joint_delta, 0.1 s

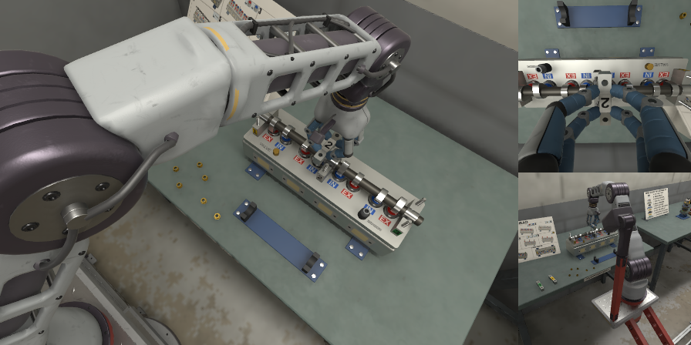R joints 13 38 74 0 68 -104, 888 -153 1106, 0 0 -100, -1 100 0, 12, tips 19 -13 146, 18 15 146, -18 14 146, -18 -13 146. Torso joints 470. Base. Camera 558 -249 1639, 32 28 -91, 65 -76 -1

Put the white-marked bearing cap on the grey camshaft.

R510520473498504491489t500521489i500468483m500470484r500530484
